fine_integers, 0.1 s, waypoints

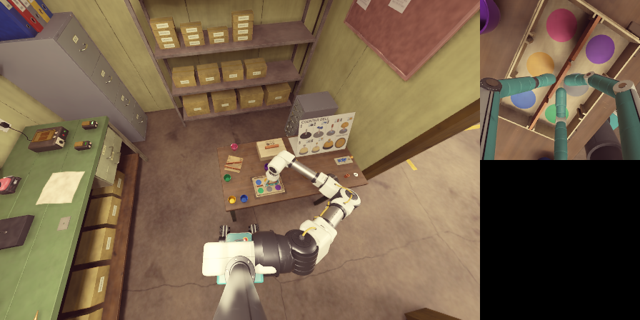R 430 -223 862, 0 -1 -100, -99 -15 0, 12, tips 0 -13 199, 10 7 199, -9 7 199. Base. Camera 47 -11 1939, 47 -1 -88, -3 -100 0
42986,-22344,86163,23767,-20435,151,1226,0,-1344,19933,980,750,19950,-947,706,19908,0,0,0

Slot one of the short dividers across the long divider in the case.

45696,-18661,89000,23766,-20403,181,2139,0,-1772,19935,1501,905,19951,-1397,880,19909,4,20,1
